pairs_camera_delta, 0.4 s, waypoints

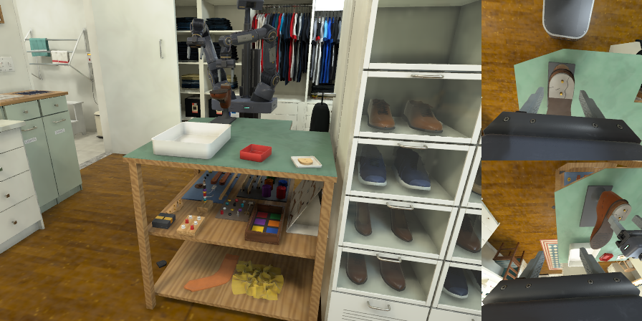R -287 -645 1892, -8 98 -16, 99 6 -14, 70. L -91 -498 1879, -1 94 34, 97 9 -22, 70. Base. Camera 1243, 1 -94 -34

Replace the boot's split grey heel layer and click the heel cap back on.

R: position x=+0 y=+0 z=+0 rotation rx=+0.8 ry=+0.3 rz=-0.3 | L: position x=+0 y=+17 z=+6 grip=-28 | base forward=+0 left=+0 turn_left=+0.0
